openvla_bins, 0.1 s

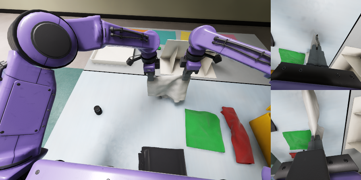R 247 -63 596, 5 59 81, 10 -81 58, 3. L 81 -62 629, 16 59 79, 10 -81 58, 3. Base. Head 6 54. Camera 684, 0 -58 -81

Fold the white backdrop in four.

128 125 124 128 130 127 8 129 128 127 127 134 124 17 128 128 128 128 128
